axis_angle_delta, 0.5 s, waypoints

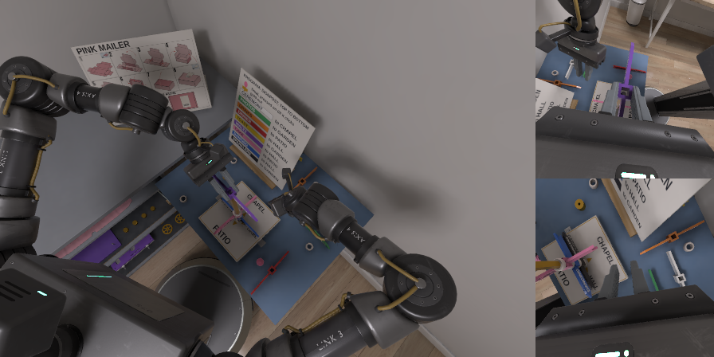R 525 -194 154, 26 33 -91, 79 -61 0, 22. L 433 -75 319, -27 -65 -71, -93 38 0, 22. Base. Camera 263 -248 961, 36 14 -92, 40 -91 2

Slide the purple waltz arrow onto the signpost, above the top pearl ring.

right position: 0.0 0.0 0.0
left position: 0.0 0.1 -12.6; gripper: 0.0
base: 0.0 0.0 0.0
